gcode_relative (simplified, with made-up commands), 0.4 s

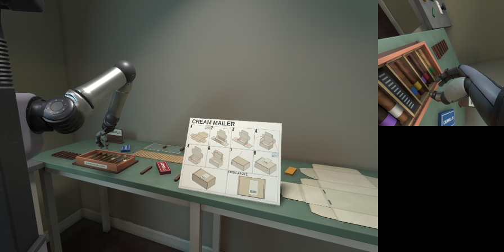R 485 -158 80, 19 -10 -98, 50 86 1, 21, tips 13 22 105, 20 56 105, 5 56 106, -8 34 55. Base. Camera -616 -473 411, 97 -14 -20, -14 -99 1

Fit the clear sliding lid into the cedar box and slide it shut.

G91 G1 X-0.4 Y-0.5 Z6.0 A0.0 B0.0 C0.0 S21.4
